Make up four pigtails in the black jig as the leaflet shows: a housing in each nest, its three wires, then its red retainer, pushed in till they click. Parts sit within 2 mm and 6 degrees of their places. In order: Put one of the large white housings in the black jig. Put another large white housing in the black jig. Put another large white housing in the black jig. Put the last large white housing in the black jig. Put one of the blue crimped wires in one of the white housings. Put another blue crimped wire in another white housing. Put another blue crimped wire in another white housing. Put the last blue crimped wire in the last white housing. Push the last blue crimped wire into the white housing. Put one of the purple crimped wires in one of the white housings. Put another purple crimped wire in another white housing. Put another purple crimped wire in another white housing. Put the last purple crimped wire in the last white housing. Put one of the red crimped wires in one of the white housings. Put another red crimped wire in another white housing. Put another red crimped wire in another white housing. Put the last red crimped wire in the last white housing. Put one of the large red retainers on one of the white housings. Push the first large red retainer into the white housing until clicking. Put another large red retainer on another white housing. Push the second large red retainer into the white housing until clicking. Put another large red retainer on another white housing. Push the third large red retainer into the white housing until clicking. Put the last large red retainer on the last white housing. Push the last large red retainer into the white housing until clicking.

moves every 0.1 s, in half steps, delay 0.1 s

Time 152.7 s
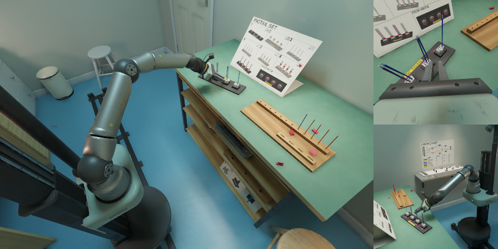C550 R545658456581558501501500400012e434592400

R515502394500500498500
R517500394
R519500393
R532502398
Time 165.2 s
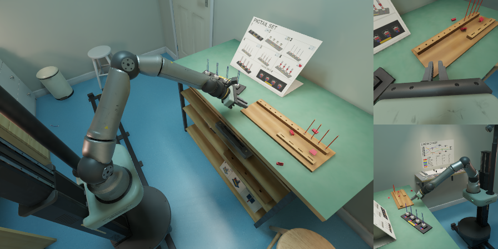C550 R569658404582556493492500400012e445581387

R557502417
R564500422
R572500430
R581502439
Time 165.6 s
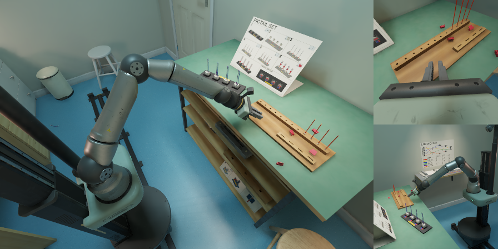C550 R583659387582557493492500400012e456581380

R587502448
R590502453
R590500453e580526429
R588500454e578532427
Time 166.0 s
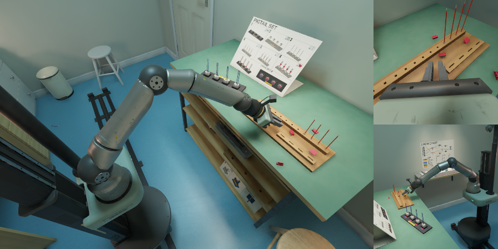C550 R603659376582557493492500400012e474586366

R584500456502500498500e570536429
R566500467
R545500480
R523500493
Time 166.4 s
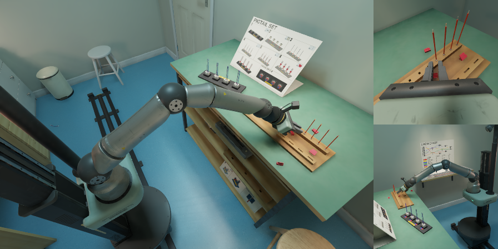C550 R617659368583556493491500400012e487593353

hold
hold
hold
hold
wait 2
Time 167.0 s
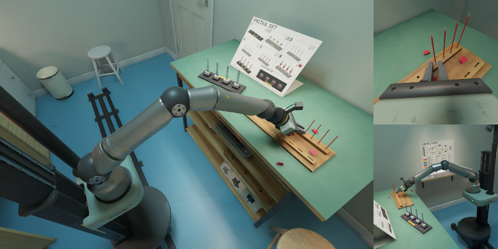C550 R618659368583556493492500400012e487594352

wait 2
R506502501
R515502501498498500500
R516504498
R512502499500500500500
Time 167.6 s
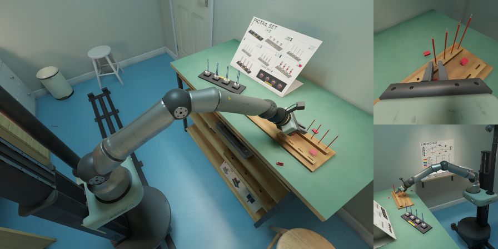C550 R621660368583556493492499400012e489596351

hold
hold
hold
R500500500500500500488
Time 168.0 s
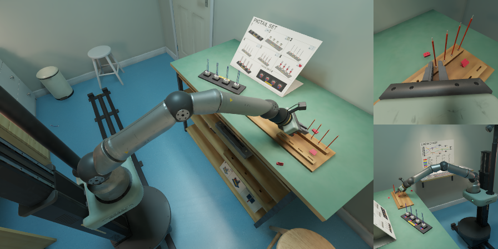C550 R621660368583556493492500400012e490597351

hold
hold
hold
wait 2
R500488500
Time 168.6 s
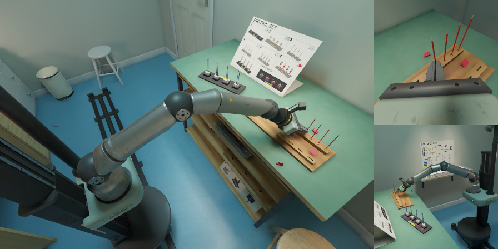C550 R621660368583556493492500400002e490597351

R500478500
R500474500
R497476503
R483474508
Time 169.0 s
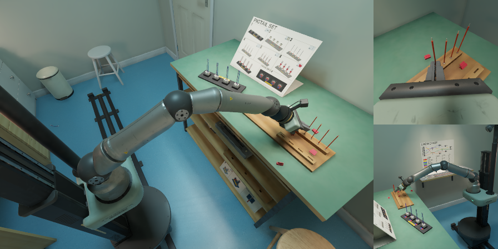C550 R621655368583556493492500400002e489595349

R467474516
R442482534500498500500
R421494549500496500500
R411500553
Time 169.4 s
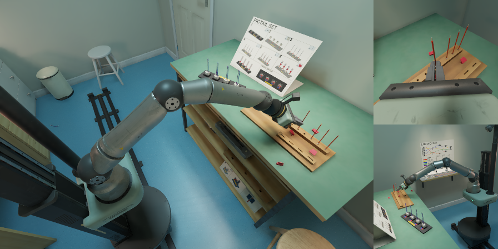C550 R609651375583556495494500400002e479585356

R409502553
R409502553500498502500
R410500555
R410500555498498500500e425476548
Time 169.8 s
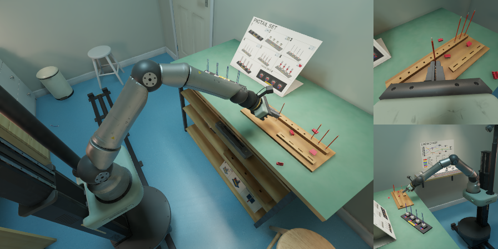C550 R589651386583556497496501400002e462577370

R410502557498498500500
R412500555500498500500
R413502561500498500500
R421502569500498500500
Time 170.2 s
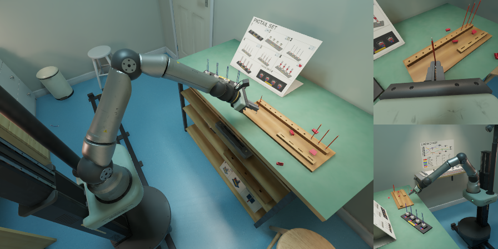C550 R569651399583556498498500400002e445574380

R427502576500496500500
R432500579
R432500581498498500500
R433502583498496500500
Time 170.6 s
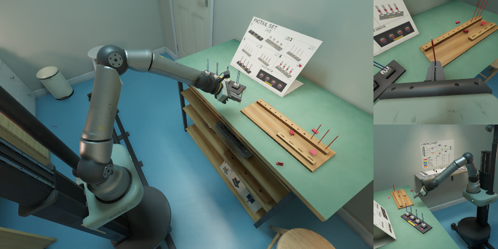C550 R554651417583556500500500400002e434573384

R433500583e471498507
R432500581500496500500e473500508
R434500580
R440502587500496500500
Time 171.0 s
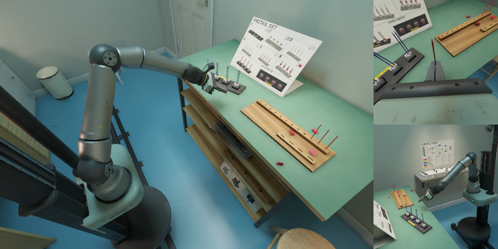C550 R539651435583556502503500400002e427573387

R447502592
R456500594500496500500
R463500599
R467500600502496500500
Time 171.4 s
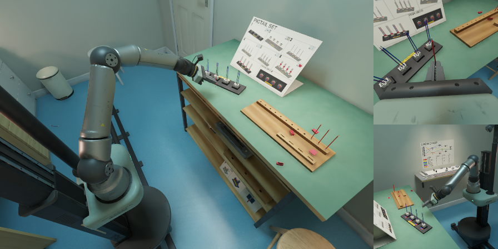C550 R528651456583556504505499400002e425579393

R467500600502496500500
R467500600500496500500
R467500600500496500500
R467500600500496500500
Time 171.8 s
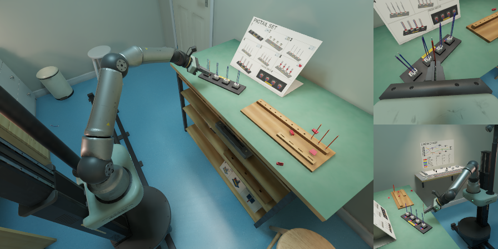C550 R521651478582556506507500400002e428591401

R472500592
R492508565
R510510537502498500500
R514506515
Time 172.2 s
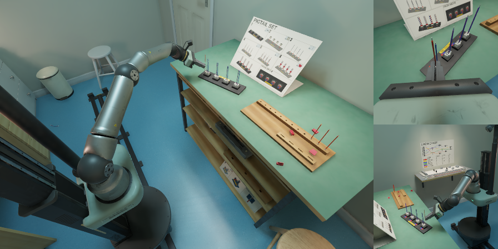C550 R519653492582556507509500400002e433607407

hold
hold
hold
hold
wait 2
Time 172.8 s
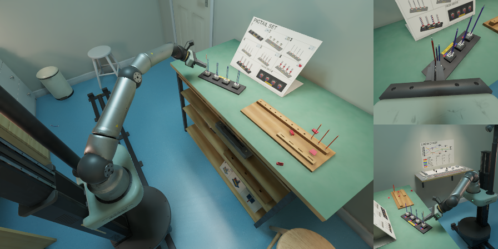C550 R519653493582556508509500400002e433608407

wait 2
R500502500
R500504502
R500506502
R500508500
R500510500
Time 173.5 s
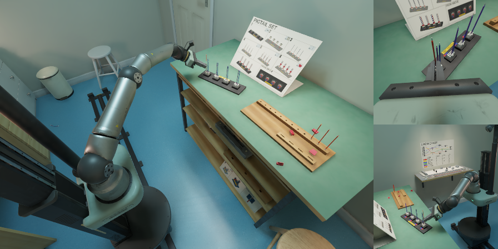C550 R520654493582556508509500400002e433608407

R500510500
R500506500
R500502500
hold
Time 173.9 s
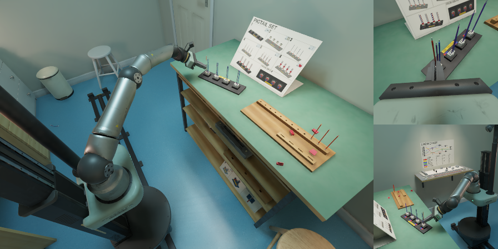C550 R520655493582556508509500400002e433609408

hold
R500510500
R500520500
R500524500
R500522500
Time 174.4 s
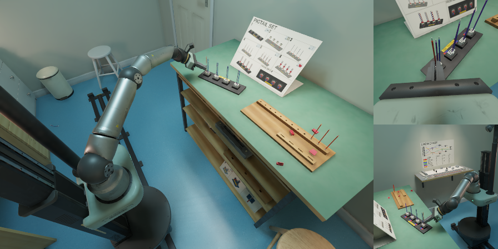C550 R520658493582556507509500400002e433610408

R500522500
R500528500500500502500
R500520500
R500508500
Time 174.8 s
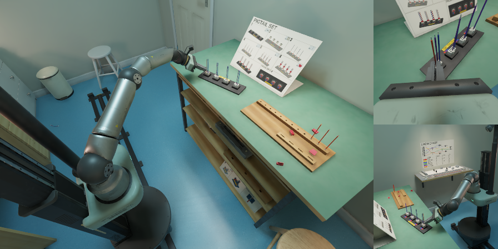C550 R520660493584554508509501400003e432610408

R500498500
R500492500
R500490500
hold
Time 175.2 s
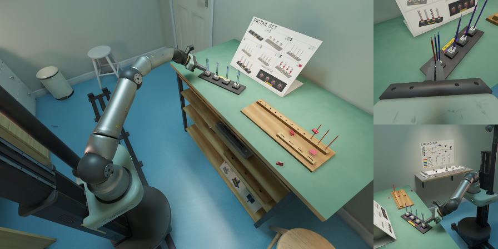C550 R520659493582556508509500400002e433610408

hold
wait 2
R500504500
R500506500500500500510
hold
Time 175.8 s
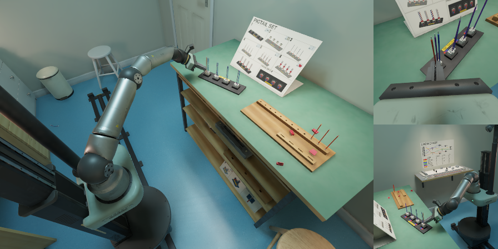C550 R520659493582556508509500400002e433610408

hold
R500500500
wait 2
R485494487500498502500
R475490469499498504500
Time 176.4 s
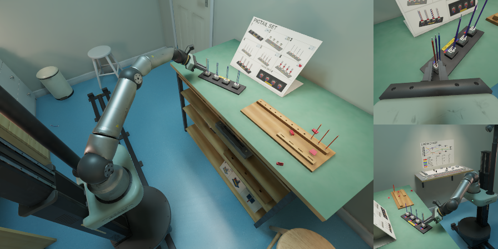C550 R519659493582557508509500400012e432607407

R490492439498500511500
R517504412496500519500
R528502395495498522500
R528502395495498522500
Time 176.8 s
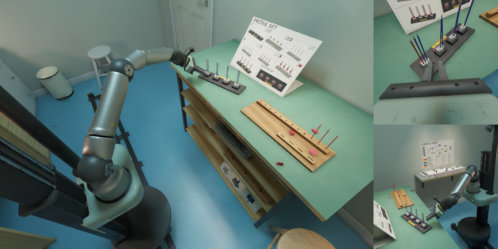C550 R519658477576564508510500401012e431588398

R530504397496498519500e533432437
R537502399496498517500e535442439
R541500401497500513500e533454445
R546502404498500509500e530462450
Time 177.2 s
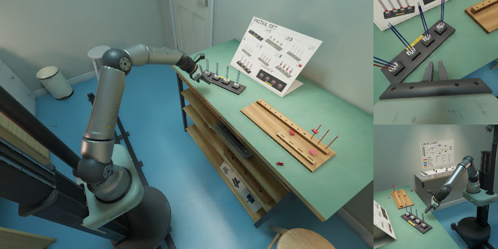C550 R526658455567574507512498401012e437575385

R550504405497500507500e530468450
R552502404499500506500
R555500408499500504500
R557500409499500504500
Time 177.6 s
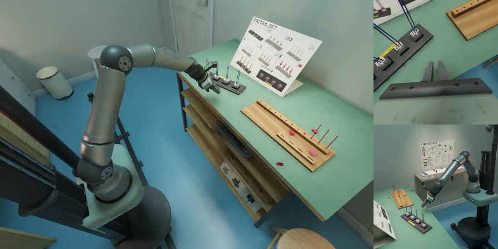C550 R537659433563577506512498401012e444569374

R562502412
R569500413
R569502415
R569502417
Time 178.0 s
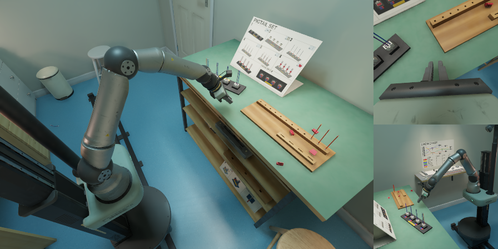C550 R552659414562578506513498401012e452567365

R572500420500500498500
R577500423501500496500
R580502429501500494500
R582502428501500494500
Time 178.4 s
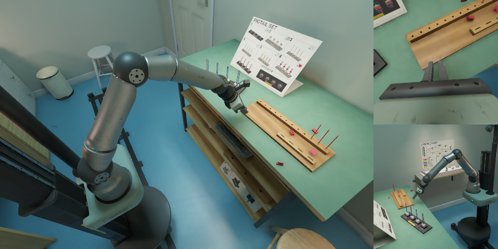C550 R568660396563577506512498401012e462569357

R585500430501502494500
R584498428502502491500
R588500435504500489500
R593500438503500485500
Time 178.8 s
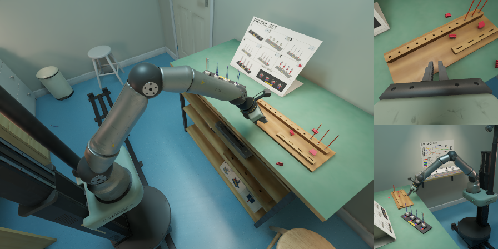C550 R587660381568573506511498401012e473575349

R595500442502502481500
R594498446504502481500
R594498444504502481500
R591498447504502481500
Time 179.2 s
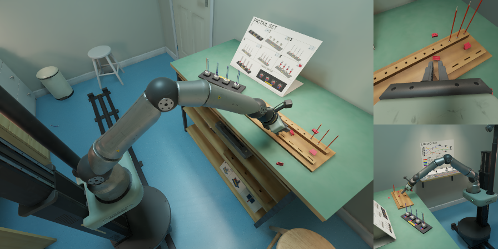C550 R608660368577564507510499401012e484585344

R572500463503500485500
R550502476502500489500
R524498490
R508498498
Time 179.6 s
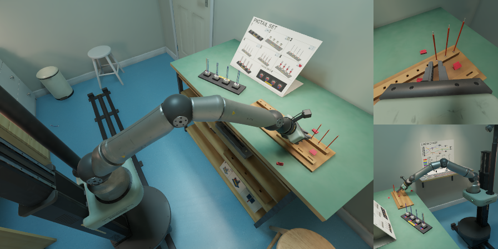C550 R622660360582556507509499400012e491593340

hold
hold
hold
hold
hold
